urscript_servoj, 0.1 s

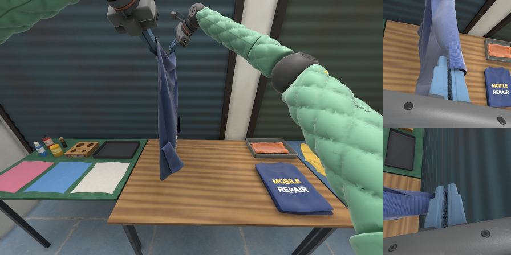R joints 109 10 -77 49 110 -65 107, 1036 118 1545, 38 68 -62, 76 15 63, 4. L joints 117 47 -71 121 83 -89 -111, 658 128 1547, 72 -20 -66, -16 -98 12, 2. Torso joints 747. Base. Head 0 29. Camera 157 4 1532, 87 0 -49, 0 -100 0
servoj([1.8968, 0.1812, -1.3402, 0.8625, 1.9184, -1.1331, 1.8660]) # right
rq_move(246) # right
servoj([2.0438, 0.8271, -1.2364, 2.1051, 1.4565, -1.5546, -1.9352]) # left
rq_move(249) # left
set_torso([0.747])
set_base([0.000, 0.000, 0.0000])
set_head([0.0017, 0.4996])

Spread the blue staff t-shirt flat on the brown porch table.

servoj([1.8948, 0.1768, -1.3399, 0.8604, 1.9155, -1.1287, 1.8686]) # right
rq_move(255) # right
servoj([2.0615, 0.8124, -1.2506, 2.0906, 1.4817, -1.6052, -2.0484]) # left
rq_move(255) # left
set_base([0.000, 0.000, 0.0002])
